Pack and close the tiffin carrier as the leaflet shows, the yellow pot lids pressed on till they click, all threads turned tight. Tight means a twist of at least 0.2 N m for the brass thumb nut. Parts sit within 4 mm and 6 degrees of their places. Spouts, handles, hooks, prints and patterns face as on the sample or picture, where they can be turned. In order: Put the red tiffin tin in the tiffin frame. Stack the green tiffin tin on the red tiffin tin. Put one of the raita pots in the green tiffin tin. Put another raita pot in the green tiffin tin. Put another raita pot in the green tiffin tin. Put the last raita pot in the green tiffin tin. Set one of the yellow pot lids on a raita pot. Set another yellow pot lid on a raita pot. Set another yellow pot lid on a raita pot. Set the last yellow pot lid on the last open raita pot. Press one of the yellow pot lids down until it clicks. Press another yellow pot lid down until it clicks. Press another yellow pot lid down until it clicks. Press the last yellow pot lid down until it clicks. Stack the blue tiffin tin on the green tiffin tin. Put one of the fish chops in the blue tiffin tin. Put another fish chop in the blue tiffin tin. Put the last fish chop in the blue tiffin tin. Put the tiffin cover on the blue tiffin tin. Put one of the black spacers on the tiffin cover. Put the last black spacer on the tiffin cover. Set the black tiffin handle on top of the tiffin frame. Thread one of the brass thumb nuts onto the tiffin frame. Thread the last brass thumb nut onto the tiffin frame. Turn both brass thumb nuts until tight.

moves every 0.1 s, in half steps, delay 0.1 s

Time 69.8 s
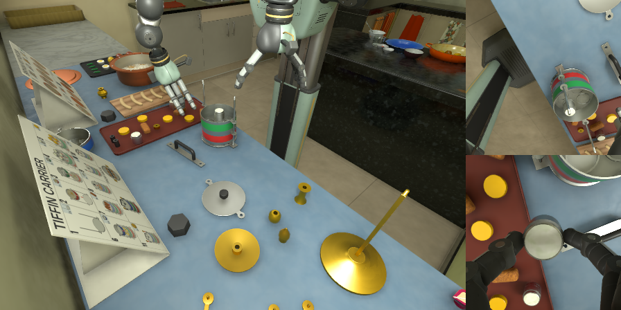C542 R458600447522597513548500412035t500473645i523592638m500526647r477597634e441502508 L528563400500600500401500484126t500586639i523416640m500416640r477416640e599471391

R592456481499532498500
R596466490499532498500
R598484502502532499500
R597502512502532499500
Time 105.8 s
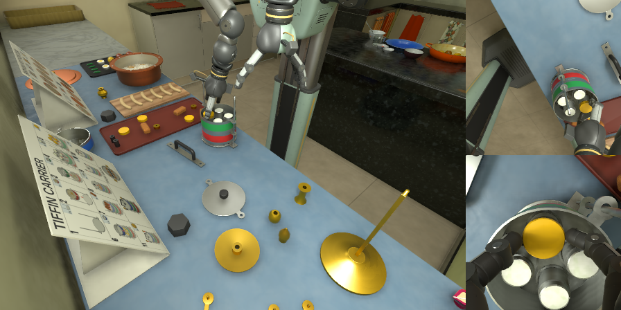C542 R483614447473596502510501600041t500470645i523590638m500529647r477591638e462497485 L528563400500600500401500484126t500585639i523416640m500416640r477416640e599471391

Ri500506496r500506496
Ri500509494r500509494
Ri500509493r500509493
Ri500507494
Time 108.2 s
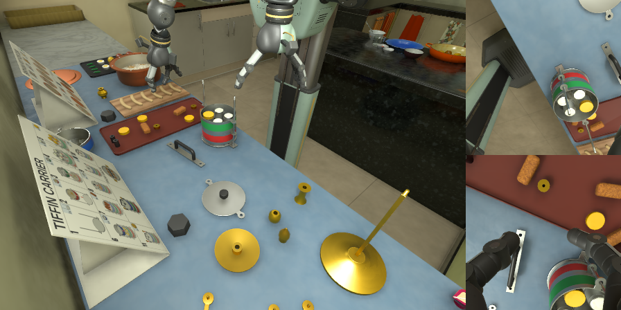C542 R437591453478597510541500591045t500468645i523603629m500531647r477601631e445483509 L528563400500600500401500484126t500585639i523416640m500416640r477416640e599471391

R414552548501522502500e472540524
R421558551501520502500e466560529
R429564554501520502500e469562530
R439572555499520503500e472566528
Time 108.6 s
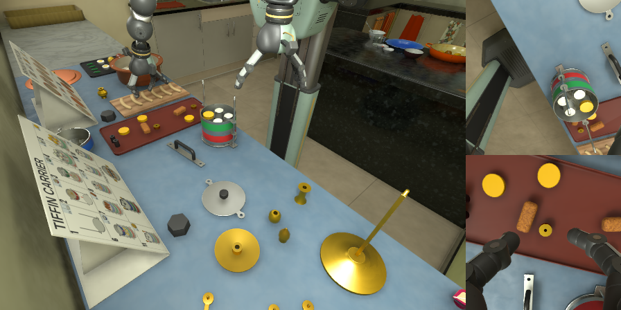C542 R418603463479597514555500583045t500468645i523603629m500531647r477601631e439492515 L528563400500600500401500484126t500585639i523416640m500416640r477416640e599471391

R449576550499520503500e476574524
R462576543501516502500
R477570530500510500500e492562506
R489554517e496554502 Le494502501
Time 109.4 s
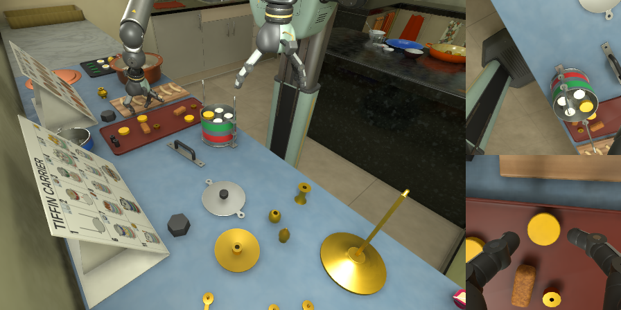C542 R407627474480597517567501574045t500468645i523603629m500531647r477601631e433514521 L527563400500600500401500484126t500586639i523416640m500416640r477416640e599471391

hold
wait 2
R503510501t500497500m500503500
R503524501e503530494
R503538501t500497500e505542497
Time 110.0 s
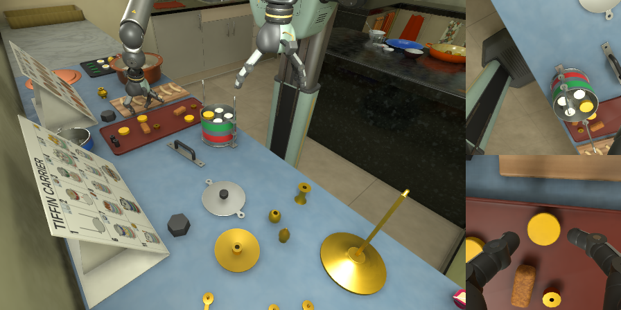C542 R407628474481597517567500574046t500467645i523603629m500531647r477601631e433515521 L527563400500600500401500484126t500585639i523416640m500416640r477416640e599471391

R503544501e508542494
R503536501e508534489
R502522504e505526493
R501508502
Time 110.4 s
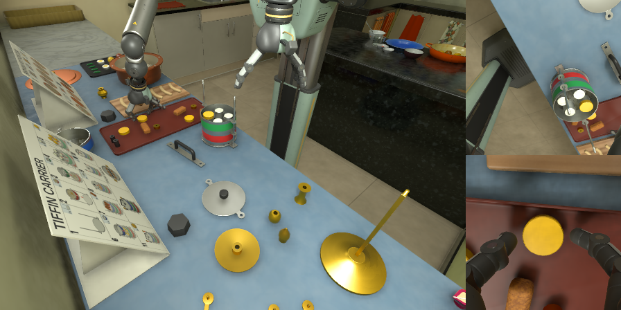C542 R407637474481597517567500574051t500465645i523603629m500533647r477601631e434523520 L527563400500600500401500484126t500586639i523416640m500416640r477416640e599471391

R501502502
hold
Rm500501500
Rt500502500m500499500r500502498
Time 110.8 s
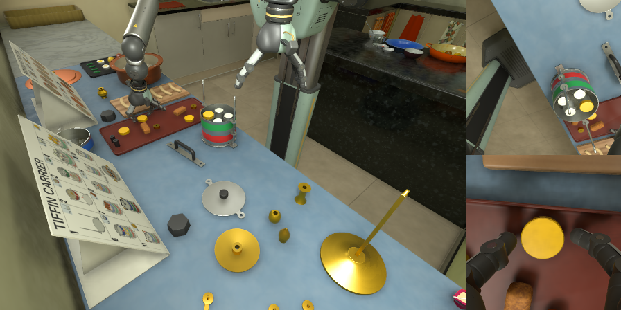C542 R407638474481597517567500574051t500465645i523603629m500533646r477601631e434525520 L528563400500600500401500484126t500586639i523416640m500416640r477416640e599471391

Rt500505500m500495500
Rt500509500m500491500
Rt500511500m500488500
Rt500503499i500499501m500496499r500502498
R502500504500498500500t500505499i500495504m500494499r500499501
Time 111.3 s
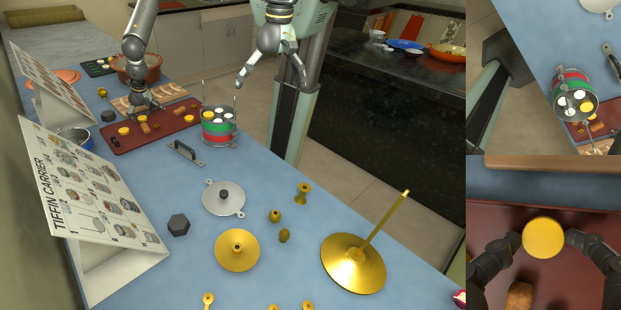C542 R407638474481597517567500574039t500471645i523603629m500527647r477600631e434524520 L528563400500600500401500484126t500586639i523416640m500416640r477416640e599471391

Ri500494505r500497502
R502492504500500500500t500506499i500494505m500493499r500496503
R504480503i500494505r500496503
R504458498500502500500t500505499i500494505m500494499r500494504
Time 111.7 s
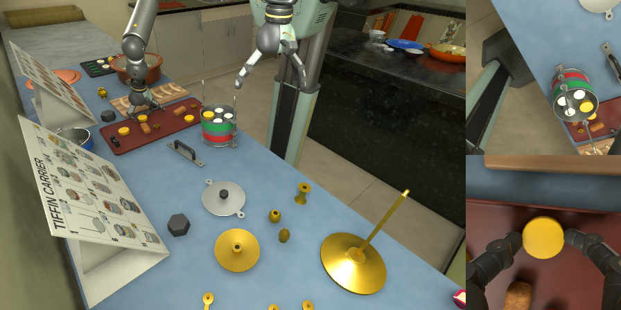C542 R407637474480597517566500575038t500471645i523597634m500527646r477596634e434524520 L527563400500600500401500484126t500586639i523416640m500416640r477416640e599471391

R509438495500504500500t500504499m500495499
R521420484500512500500i500498501
R537408471500518500500i500502498r500498501
R550408462500524500500e516440462
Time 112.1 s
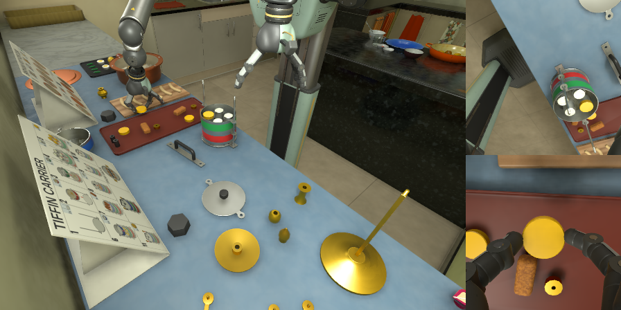C542 R410623471481597518571501570038t500472645i523592638m500527647r477591638e433517522 L527563400500600500401500484126t500586639i523416640m500416640r477416640e599471391

R559414457500528500500i500499500e526426447
R565420456500528500500e535424443
R571426460502528499500i500496503m500494498e540430447
R577428461502528499500i500497502m500493498r500499501e542438451
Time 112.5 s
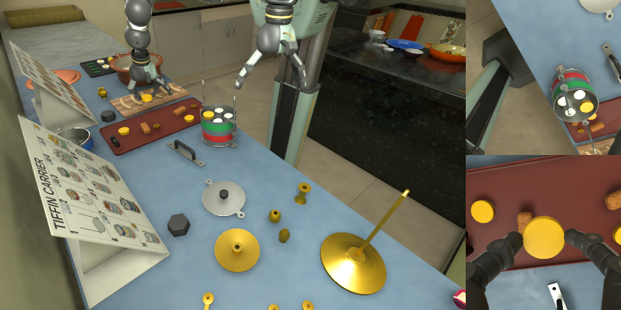C542 R423604462485597521584501555038t500472645i523592637m500527647r477590638e438502513 L527563400500600500401500484126t500586639i523416640m500416640r477416640e599471391

R583434465500528500500i500497502r500498502e545440453
R588442469499528498500i500497502r500497502e545444458
R591448472499528498500i500497502e546452462
R598456475500528500500e541464467
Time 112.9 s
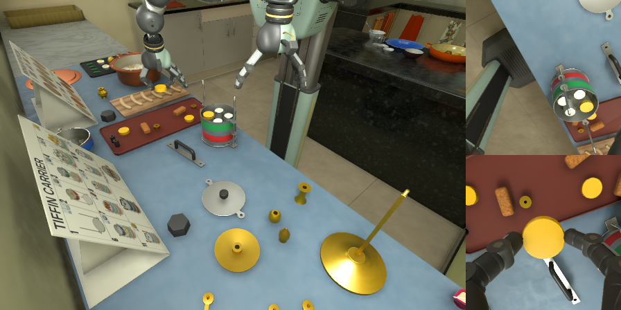C542 R442591454490597524593501536038t500471645i523589639m500527646r477588640e447488504 L528563400500600500401500484126t500586639i523416640m500416640r477416640e599471391

R602464482502528499500e540470469
R604474488501528497500e535478472
R609486492499528498500e533482476
R605508501499528498500e524500476
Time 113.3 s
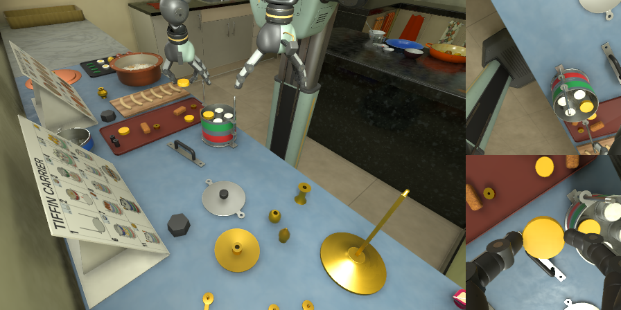C542 R464584450495597526599501515038t500471645i523587641m500527646r477587640e455480498 L528563400500600500401500484126t500585639i523416640m500416640r477416640e599471391

R599528506499526498500
R581552511500526500500
R560568511500522500500
R540572511499516498500
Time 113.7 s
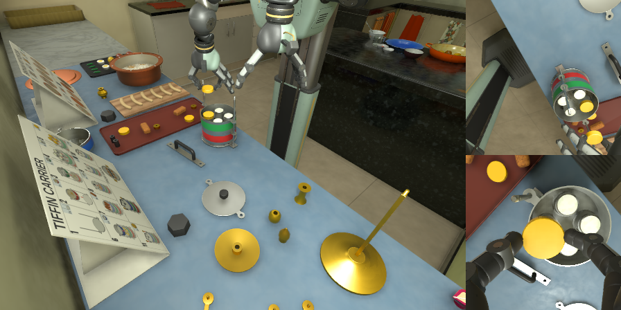C542 R484592451500596526600502496038t500471645i523587641m500527646r477587640e458484493 L528563400500600500401500484126t500585639i523416640m500416640r477416640e599471391

R520564508499510498500
R508544507m500494499
R503528505i500501499m500495499r500501499
R500512504i500502498r500502499
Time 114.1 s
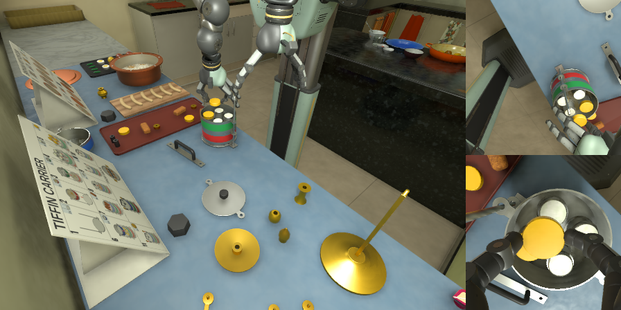C542 R488605452502596526599501489038t500471645i523587641m500527646r477587640e457494489 L527563400500600500401500484126t500586639i523416640m500416640r477416640e599471391

Ri500503498
Rr500502499
R499498503
R500500504
R506504511
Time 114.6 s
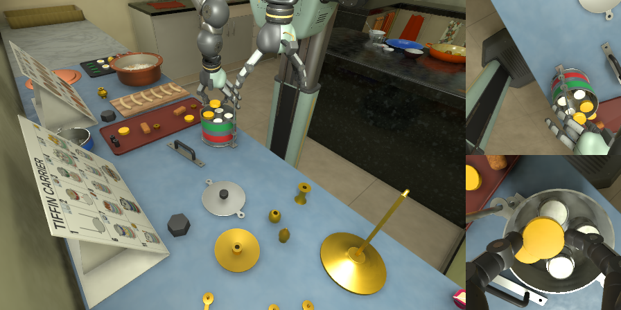C542 R488606452502597526599501490038t500471645i523590639m500527646r477590639e457496489 L528563400500600500401500484126t500585639i523416640m500416640r477416640e599471391

R513510516
R518522520
R518530520e500516496
R509528513
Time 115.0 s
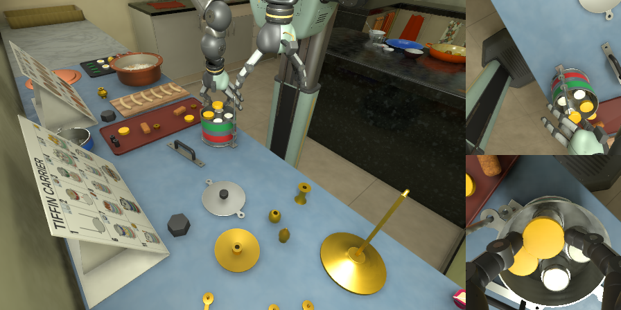C542 R491609455502597526599501490038t500471645i523590639m500527646r477590639e457498489 L528563400500600500401500484126t500585639i523416640m500416640r477416640e599471391

R503522505
R502516504
R500510504
R499504503
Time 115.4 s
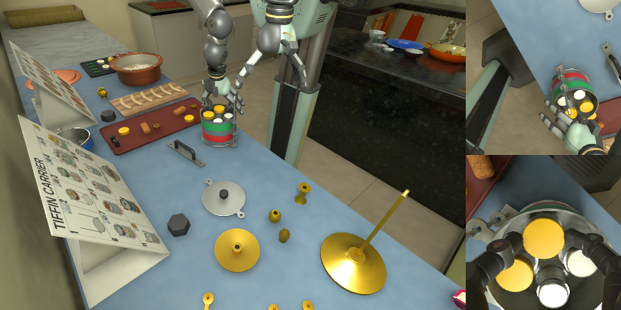C542 R492614456502597526599501490038t500471645i523590639m500527646r477590639e457501488 L528563400500600500401500484126t500585639i523416640m500416640r477416640e599471391

hold
hold
Rt500502500m500496499r500501499
Rt500501500m500499500r500501500
Rt500499500m500501500r500500501
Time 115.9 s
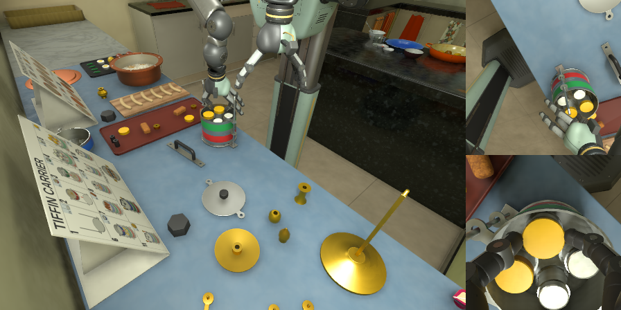C542 R492615456502597526599501490038t500471645i523590639m500527646r477590639e457501488 L528563400500600500401500484126t500586639i523416640m500416640r477416640e599471391

Rr500499501
Rt500499500m500501500r500499500
Rt500499500m500501500r500499500
Rt500498500m500502500r500498501
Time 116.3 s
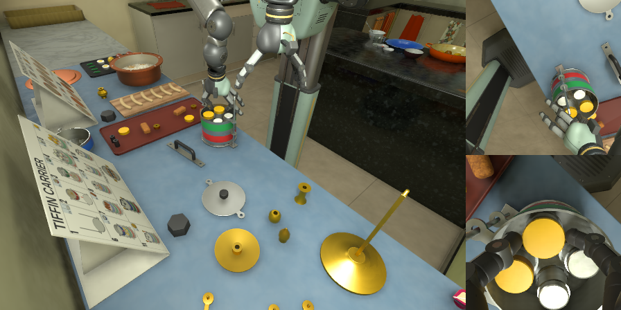C542 R492615456502597526599501490041t500470645i523590639m500529647r477587641e457501488 L528563400500600500401500484126t500585639i523416640m500416640r477416640e599471391

Rr500503497
Rm500501500r500503498
Rr500504497
Rr500505497
Rr500505496
Rr500506495
Rt500499500i500505497r500512491
Ri500509494r500510493
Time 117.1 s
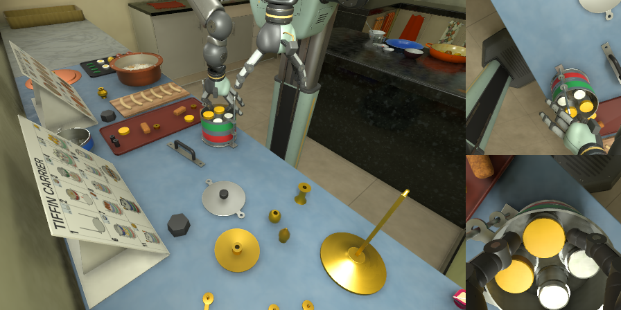C542 R492615456502597526599501490044t500469645i523590639m500530647r477587641e457501488 L528563400500600500401500484126t500586639i523416640m500416640r477416640e599471391

Ri500510493r500509493
R502492504i500507494r500505496
R499480503i500504496m500501500r500504497
R499462503i500503497r500505496
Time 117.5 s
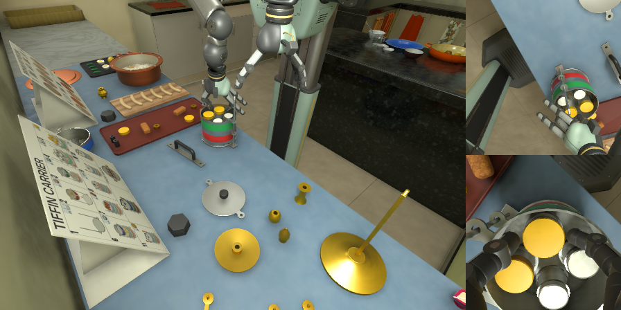C542 R492614456502597526599501490045t500468645i523600632m500530647r477594636e457501488 L528563400500600500401500484126t500585639i523416640m500416640r477416640e599471391

R498446501500498500500i500502498
R487426498498490501500r500504496
R474412489497480499500r500504496
R456416481497472499500e509430520
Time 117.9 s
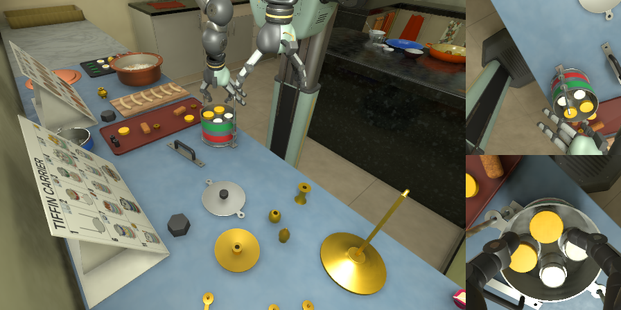C542 R491603455501597525600501493045t500468645i523598633m500531647r477599633e456493491 L528563400500600500401500484126t500586639i523416640m500416640r477416640e599471391

R440430477496468500500i500503498
R425448474496464502500
R414464475498462501500i500504496
R409480478498464501500i500503497
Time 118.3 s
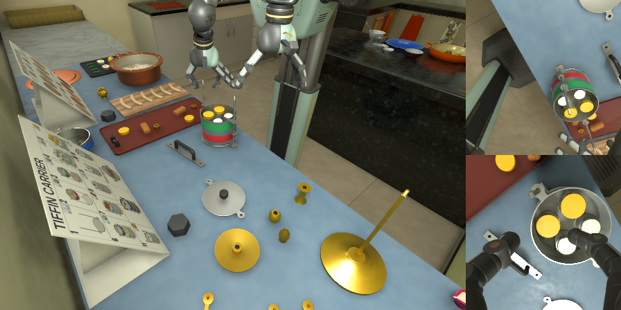C542 R478587450495597522599501517045t500468645i523599632m500531647r477598633e458480495 L528563400500600500401500484126t500585639i523416640m500416640r477416640e599471391

R406492482496464502500
R406500484497464504500
R403508488500464504500e493514499
R406516493500464504500e485524501
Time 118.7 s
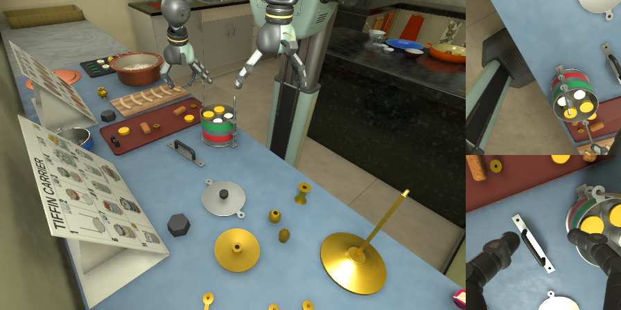C542 R458585445489598519590502543045t500468645i523602630m500531647r477598633e458477497 L528563400500600500401500484126t500585639i523416640m500416640r477416640e599471391

R406522498499462503500e475534504
R408528501500462504500e472544506
R408534506500464504500e472548506
R410538509503464505500e472550508
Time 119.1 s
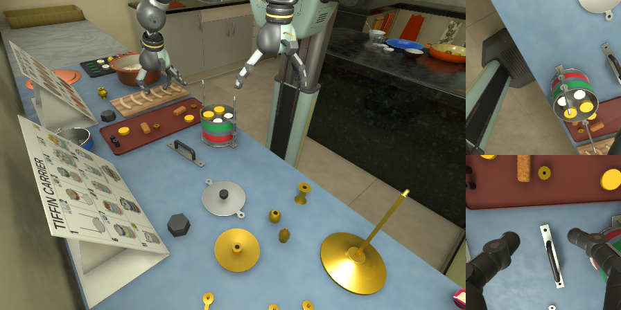C542 R437590443482597515575503566045t500468645i523602629m500531647r477598633e453484498 L528563400500600500401500484126t500586639i523416640m500416640r477416640e599471391

R414540512503464505500e472554508
R420546515503464505500e471560513
R421552517503464505500e472564515
R424556520504464507500e475566513
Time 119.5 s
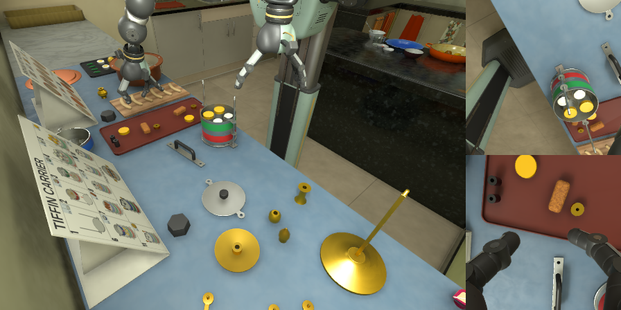C542 R417599444476596512554503584045t500468645i523602629m500531647r477598633e447495501 L528563400500600500401500484126t500585639i523416640m500416640r477416640e599471391

R430562521506464506500e479566516
R438568524506466506500e482570517
R448570521504472507500e488570511
R466564516503480505500e496564505
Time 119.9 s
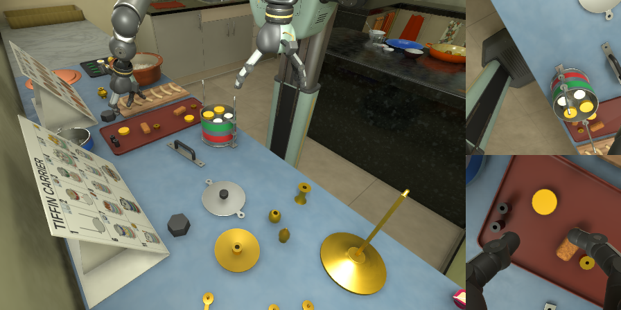C542 R401613448469595509530501595045t500468645i523602629m500531647r477598633e442509505 L527563400500600500401500484126t500585639i523416640m500416640r477416640e599471391

R479554511501490502500e502560504
R490540507501496502500e506548499
R498524505e506532499
R504510503e505516493
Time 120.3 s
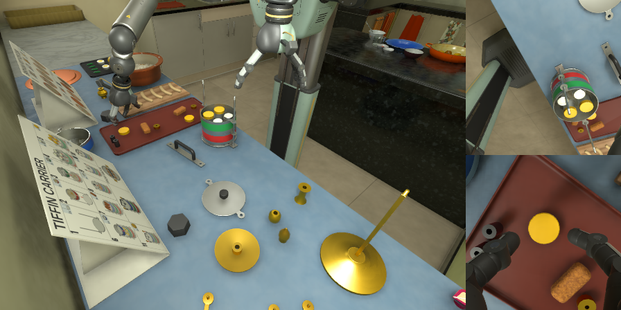C542 R395626451467594507521500598045t500468645i523602629m500531647r477598633e441521506 L527563400500600500401500484126t500586639i523416640m500416640r477416640e599471391

Re504506495
R503498501
hold
hold
